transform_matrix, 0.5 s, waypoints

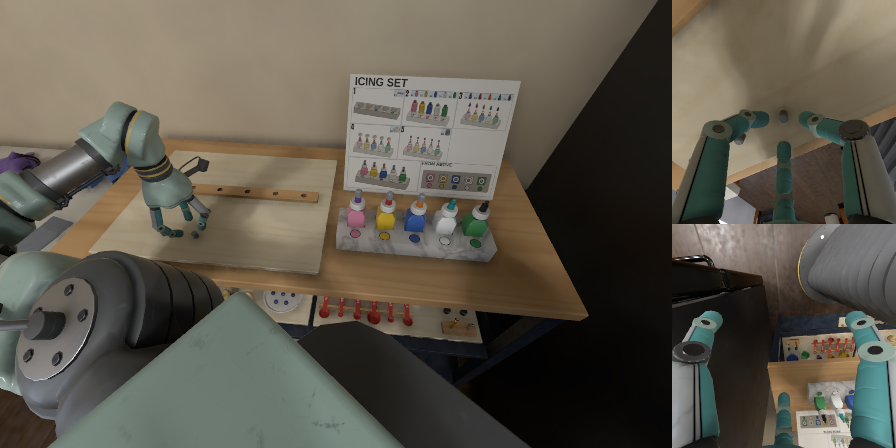R 334 -253 1122, 0 0 -100, 0 100 0, 142, tips 0 -82 147, 71 41 147, -71 41 147. L 176 588 918, 0 -1 -100, 57 -82 0, 39, tips 0 28 147, 24 -14 147, -24 -14 146. Base. Head 41 49. Camera 81 53 1400, 50 43 -75, 65 -76 0
right matrix: -1.000 0.000 -0.001 0.334 0.000 1.000 -0.004 -0.253 0.001 -0.004 -1.000 1.122; gripper: 0.142; thumb: 0.000 -0.082 0.147; index: 0.071 0.041 0.147; middle: -0.071 0.041 0.147
left matrix: 0.820 0.572 0.000 0.176 0.572 -0.820 -0.006 0.588 -0.003 0.005 -1.000 0.918; gripper: 0.039; thumb: 0.000 0.028 0.147; index: 0.024 -0.014 0.147; middle: -0.024 -0.014 0.146
base: 0.000 0.000 0.000
head: 0.712 0.849

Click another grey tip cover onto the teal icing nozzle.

right matrix: -1.000 -0.009 -0.002 0.335 -0.009 1.000 -0.002 -0.254 0.002 -0.002 -1.000 1.122
left matrix: 0.825 0.565 0.000 0.174 0.565 -0.825 -0.002 0.589 -0.001 0.002 -1.000 0.915; gripper: 0.040; thumb: 0.000 0.028 0.146; index: 0.024 -0.015 0.147
base: 0.000 0.000 -0.001
head: 0.710 0.849
